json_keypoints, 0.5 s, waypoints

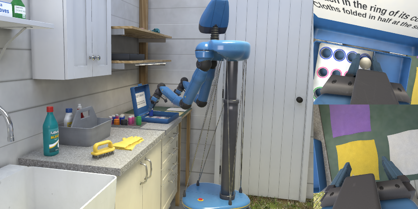R 449 -465 112, 44 0 -90, 0 -100 0, 94. L 572 -66 84, 43 -2 -90, -5 -100 0, 35. Base. Camera -253 2765 538, 26 -96 -14, -96 -26 1
{"right": {"points": [397.1, -465.1, 220.1, 449.3, -407.8, 112.3, 449.3, -521.8, 111.9]}, "left": {"points": [519.5, -62.9, 191.7, 570.1, -92.9, 83.6, 572.9, -38.4, 83.6]}, "base": [0.0, 0.0, 0.000]}

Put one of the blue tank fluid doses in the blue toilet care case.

{"right": {"points": [396.7, -465.3, 220.4, 449.0, -407.9, 112.6, 449.0, -521.9, 112.2]}, "left": {"points": [519.2, -64.6, 179.8, 570.0, -91.7, 71.7, 572.5, -43.0, 71.7]}, "base": [-0.1, 0.2, 0.000]}
